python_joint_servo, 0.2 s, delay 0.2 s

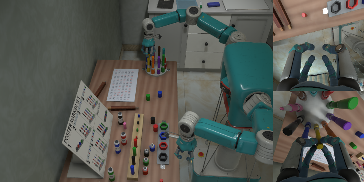R joints 98 62 -97 64 116 -80 -59, 580 -365 154, -1 10 -100, 22 97 9, 18, tips 0 -12 121, 15 0 122, 0 19 123, -15 0 122. L joints 126 103 -119 115 -72 85 -30, 370 452 203, -1 1 -100, 52 -85 -1, 31, tips 0 22 123, 22 0 123, 0 -22 123, -22 0 123. Torso joints 349. Base. Camera 481 1178 1259, 9 -73 -68, -100 -9 -4
right.servo_j([1.717, 1.075, -1.701, 1.125, 2.033, -1.404, -1.029])
right.gripper.move(0.018)
right.move_thumb(0.000, -0.012, 0.121)
right.move_index(0.015, 0.000, 0.122)
right.move_middle(0.000, 0.019, 0.123)
right.move_ring(-0.015, 0.000, 0.122)
left.servo_j([2.207, 1.803, -2.083, 1.999, -1.251, 1.476, -0.527])
left.gripper.move(0.031)
left.move_thumb(0.000, 0.022, 0.123)
left.move_index(0.022, 0.000, 0.123)
left.move_middle(0.000, -0.022, 0.123)
left.move_ring(-0.022, 0.000, 0.123)
torso.move(0.349)
base.move(0.000, 0.000, 0.000)

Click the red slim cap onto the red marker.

right.servo_j([1.834, 1.250, -1.727, 1.463, 2.012, -1.410, -0.853])
right.gripper.move(0.031)
right.move_thumb(0.000, -0.021, 0.122)
right.move_index(0.022, 0.000, 0.123)
right.move_middle(0.000, 0.024, 0.123)
right.move_ring(-0.022, 0.000, 0.123)
left.servo_j([2.031, 1.566, -2.181, 1.674, -1.185, 1.234, -0.720])
left.move_thumb(0.000, 0.023, 0.123)
left.move_index(0.023, 0.000, 0.123)
left.move_middle(0.000, -0.022, 0.122)
